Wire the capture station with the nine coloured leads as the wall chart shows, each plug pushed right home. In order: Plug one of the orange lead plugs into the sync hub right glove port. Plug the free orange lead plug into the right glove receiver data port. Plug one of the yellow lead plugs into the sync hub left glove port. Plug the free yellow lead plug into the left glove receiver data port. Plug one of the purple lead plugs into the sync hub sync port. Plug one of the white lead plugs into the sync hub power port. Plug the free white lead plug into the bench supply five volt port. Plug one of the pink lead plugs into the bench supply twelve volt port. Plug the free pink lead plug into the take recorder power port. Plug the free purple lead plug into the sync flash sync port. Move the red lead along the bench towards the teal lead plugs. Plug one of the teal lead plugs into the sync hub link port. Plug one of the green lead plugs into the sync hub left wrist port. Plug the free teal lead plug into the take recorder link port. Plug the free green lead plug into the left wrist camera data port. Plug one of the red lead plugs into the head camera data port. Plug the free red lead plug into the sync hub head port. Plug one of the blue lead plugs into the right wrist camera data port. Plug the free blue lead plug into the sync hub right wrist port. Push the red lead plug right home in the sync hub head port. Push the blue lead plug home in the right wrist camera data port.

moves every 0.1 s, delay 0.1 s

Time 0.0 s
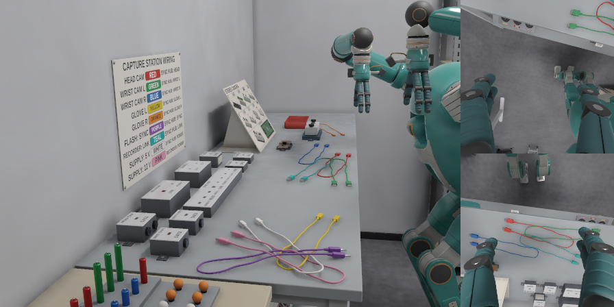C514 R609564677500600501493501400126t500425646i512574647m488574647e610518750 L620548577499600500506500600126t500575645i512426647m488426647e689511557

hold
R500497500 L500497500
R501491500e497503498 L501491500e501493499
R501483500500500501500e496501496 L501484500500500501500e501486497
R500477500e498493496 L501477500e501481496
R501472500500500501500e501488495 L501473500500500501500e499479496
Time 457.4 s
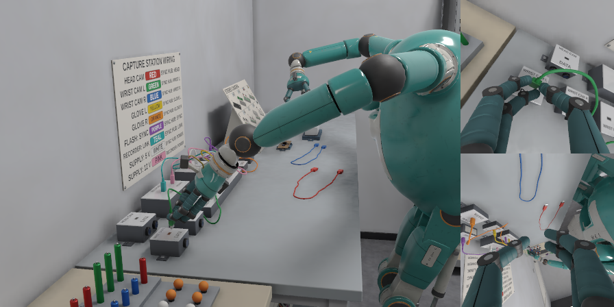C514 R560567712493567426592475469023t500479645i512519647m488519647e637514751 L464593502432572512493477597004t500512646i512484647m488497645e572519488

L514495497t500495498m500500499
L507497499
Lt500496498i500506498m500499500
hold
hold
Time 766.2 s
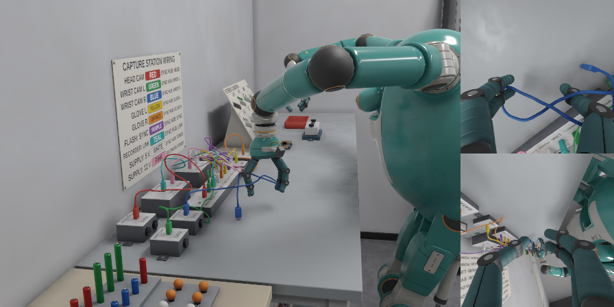C514 R555567700494567426592475470023t500479645i512519647m488519647e632514740 L516603563499600498410498456073t500546645i512456647m488456647e546518502

L506511508t500499501
L506510508
L505508507
L503505505
hold
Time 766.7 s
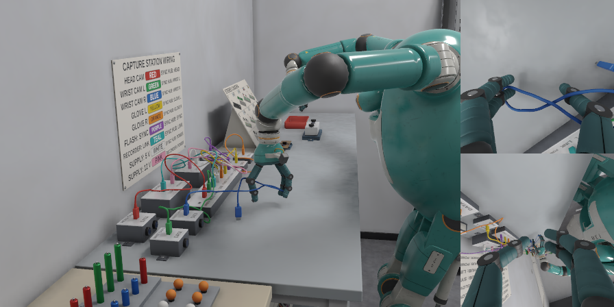C514 R555567700494567426592475470023t500479645i512519647m488519647e632514740 L518608567499600498410498456072t500545646i512456647m488456647e545521505

L500501500t500500499i500501500
hold
L500500500
hold
Lt500494502i500502501m500502501
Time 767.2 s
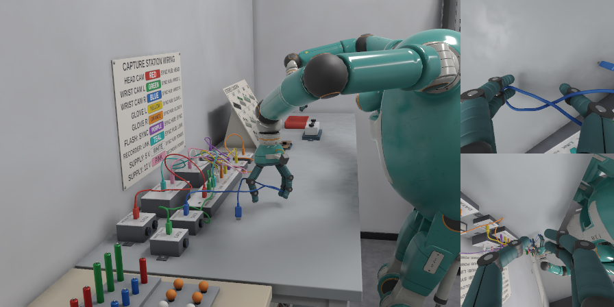C514 R555567700494567426592475470023t500479645i512519647m488519647e632514740 L518608568499600498410498456072t500545645i512456647m488456647e545521505

Lt500474505i500511506m500511506
Lt500451502i500520508m500523509
Lt500435491i500531507m500530507
Lt500440481i500525504m500525503
hold
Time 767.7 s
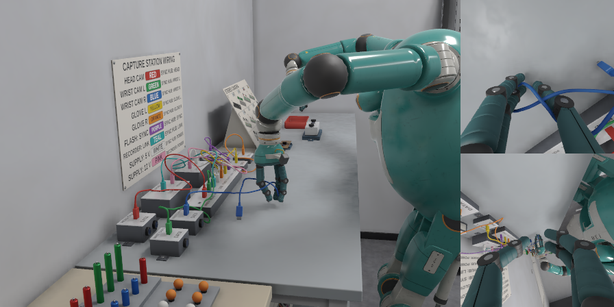C514 R555567700494567426592475470023t500479645i512519647m488519647e632514740 L518608568499600498410498456000t500485646i512476657m488480657e544521505

Lt500477485i500511499
Lt500474481i500517498m500511498
Lt500473480i500521497m500514498
Lt500472478i500523496m500515498
Lt500474479i500528495m500518497
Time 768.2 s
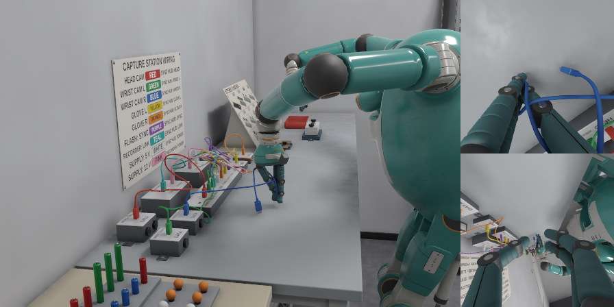C514 R555567700494567426592475470023t500479645i512519647m488519647e632514740 L518608567499600498410498456000t500477642i512473658m488477658e545521505

Lt500473477i500531494m500521496
Lt500471475i500534492m500524495
Lt500497498i500489499m500489499
Lt500508503i500489499m500494499
Lt500511505i500489499m500501499
Lt500515506i500489498m500510498
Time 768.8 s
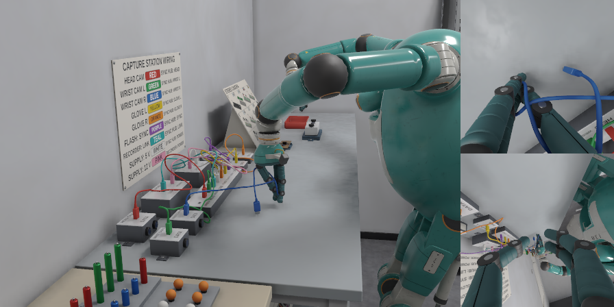C514 R555567700494567426592475470023t500479645i512519647m488519647e632514740 L518608568499600498410498456000t500480643i512467657m488474657e545521505

Lt500516506i500489498m500511497
Lt500516505i500489497m500509497
Lt500517504i500489497m500508497
Lt500517503i500489496m500508496
Lt500517502i500490496m500508496
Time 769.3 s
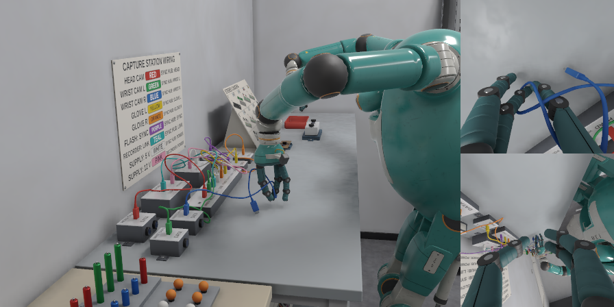C514 R555567700494567426592475470023t500479645i512519647m488519647e632514740 L518608568499600498410498456015t500502651i512454654m488487653e545521505

Lt500517501i500490495m500507496
Lt500517500i500495496m500507495
Lt500517499i500500497m500506495
Lt500514497i500505498m500506495
Lt500513495m500506494
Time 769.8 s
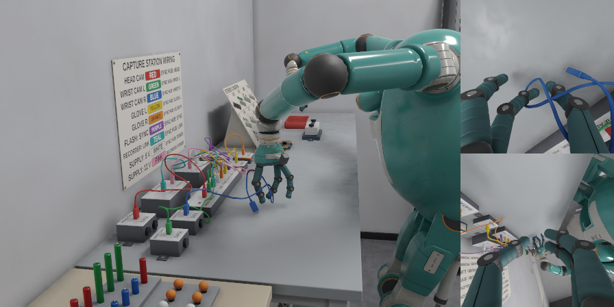C514 R555567700494567426592475470023t500479645i512519647m488519647e632514740 L518608568499600498410498456040t500530651i512447648m488499645e544521505

Lt500515495i500503499m500506494
Lt500517496m500505494
Lm500505493
Lm500505493
Lm500504493
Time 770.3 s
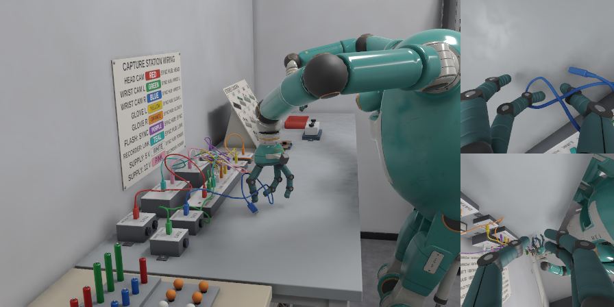C514 R555567700494567426592475470023t500479645i512519647m488519647e632514740 L518608568499600498410498456053t500549646i512451647m488508635e544521505

hold
L500500500501500501500
L499500501504500502500
L499500503507500503500
L499499504510500504500
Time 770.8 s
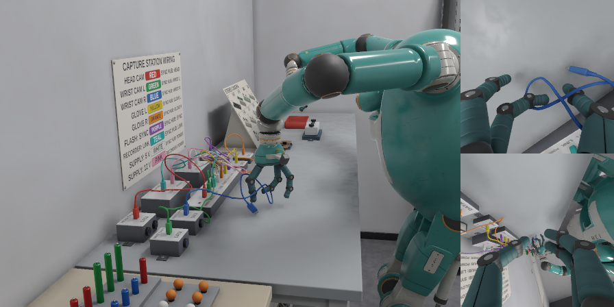C514 R555567700494567426592475470023t500479645i512519647m488519647e632514740 L518608568496600504410498456052t500550645i512451647m488511630e546521503

L499499504512500505500
L499499505512501505500
L498499505512501505500
L498498504511500504500
L499497503509500503500
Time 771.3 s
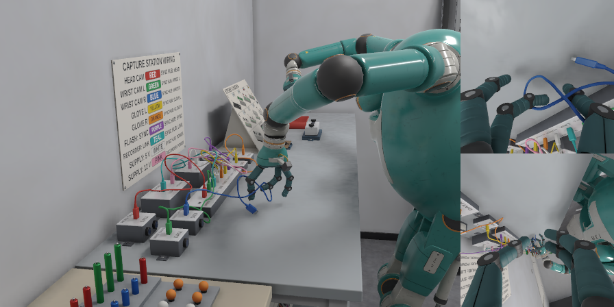C514 R555567700494567426592475470023t500479645i512519647m488519647e632514740 L516607571486596525410498456053t500550645i512451647m488511630e552522494

L500494501505500502500e505494493
L500490499502500501500
L501489499
L501490499
L501491499
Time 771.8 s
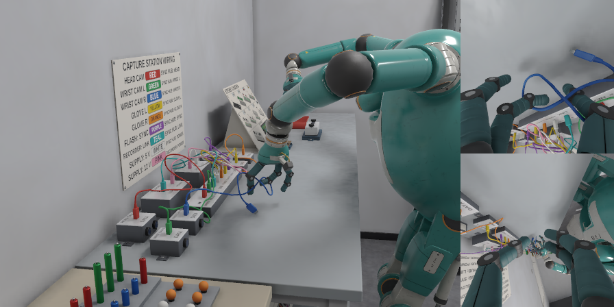C514 R555567700494567426592475470023t500479645i512519647m488519647e632514740 L516603571484594529410498456053t500550645i512451647m488511630e554519492

L501493499
L500496499
hold
hold
Lt500502500i500502500m500501498
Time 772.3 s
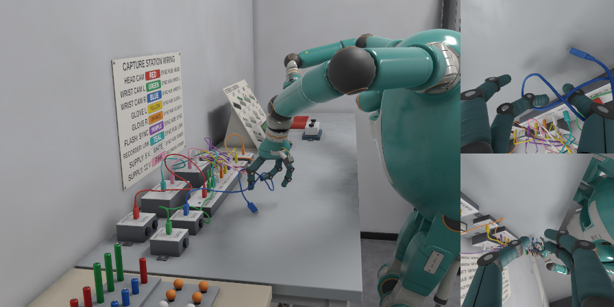C514 R555567700494567426592475470023t500479645i512519647m488519647e632514740 L517600571484594529410498456053t500550645i512451647m488511630e555518491

Lt500506502i500522500m500508489
Lt500508501i500517503
Lt500510500i500525496m500506490
Lt500511499i500525494m500503491
Lt500510499i500524493m500502493
Lt500509499i500523490
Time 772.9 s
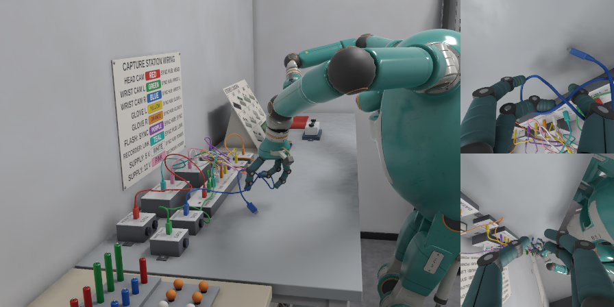C514 R555567700494567426592475470023t500479645i512519647m488519647e632514740 L517600571484594529410498456046t500565646i512486643m488519614e555518491

Lt500508499i500521488
Lt500508498i500520487
Lt500508498i500515489
Lt500508497
Lt500509496i500504496
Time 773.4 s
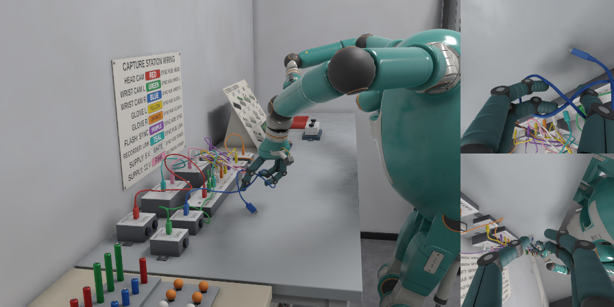C514 R555567700494567426592475470023t500479645i512519647m488519647e632514740 L517600571484594529410498456044t500577644i512512627m488520613e555518491

Lt500510496
Lt500508496
hold
hold
hold
